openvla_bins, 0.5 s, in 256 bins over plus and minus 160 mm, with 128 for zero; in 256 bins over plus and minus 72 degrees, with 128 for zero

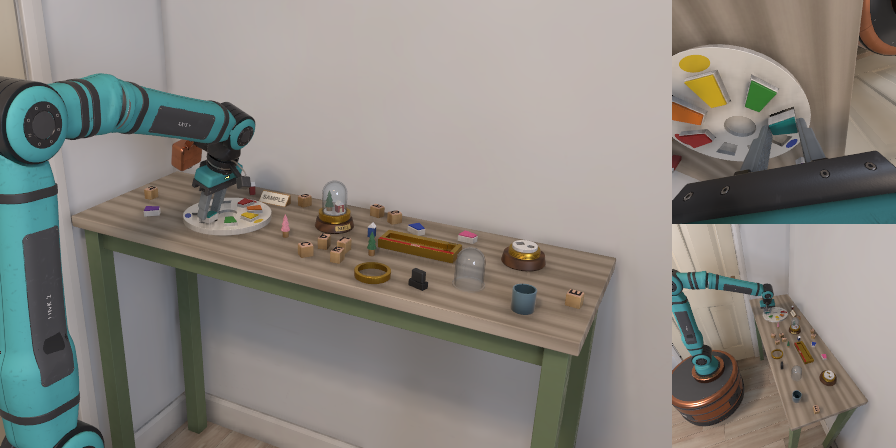R -292 -31 1694, -30 80 52, -53 31 -78, 35. Camera 662, 1 -92 -38

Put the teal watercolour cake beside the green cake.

128 134 130 128 128 128 67
